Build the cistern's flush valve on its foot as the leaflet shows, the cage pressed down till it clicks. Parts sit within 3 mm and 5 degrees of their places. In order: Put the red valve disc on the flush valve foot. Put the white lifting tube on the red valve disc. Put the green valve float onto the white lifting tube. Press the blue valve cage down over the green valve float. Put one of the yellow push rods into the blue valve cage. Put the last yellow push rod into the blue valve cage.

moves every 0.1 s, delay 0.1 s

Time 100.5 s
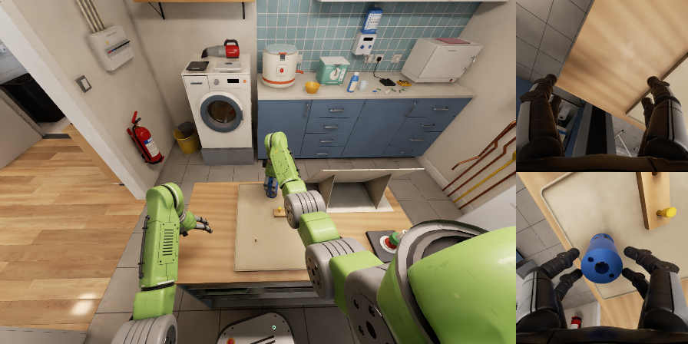C547 R517678394500600500468500405064t518460647i518540647m482539646r482460646e531614318 L434670323500600500584500555126t518574647i518426647m482426647r482574647e445623247

hold
hold
R501498498
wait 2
R500499499
Rt500503500i500497500m500497501r500503501
Rt500505500i500495500m500495501r500505501
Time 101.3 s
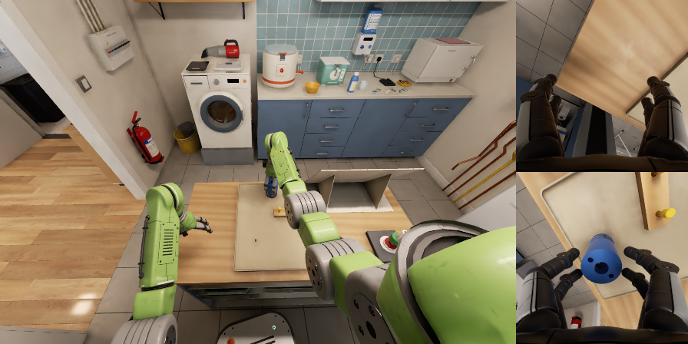C547 R517678394500600500468500405064t518460647i518540647m482539646r482460646e531614318 L434670323500600500584500555126t518574647i518426647m482426647r482574647e445623247

Rt500505500i500495500r500505500
Rt500505500i500495500m500495500r500505500
Rt500505500i500495500m500495500r500505500
Rt500506500i500495500m500495500r500505500
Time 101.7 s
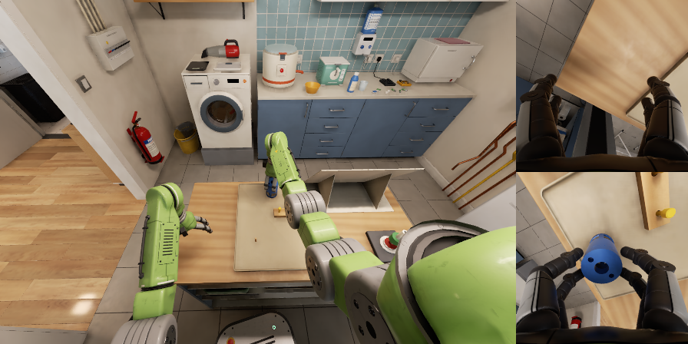C547 R517678394500600500468500405052t518466647i518534647m482534647r482466647e531614318 L434670323500600500584500555126t518574647i518426647m482426647r482574647e445623247

Rt500506500i500495500m500495500r500505500
Rt500506500i500495500m500498500r500505500
Rt500502499i500499499r500502499
Rt500514495i500480494m500479493r500520494
Rt500527489i500462484m500461483r500537484
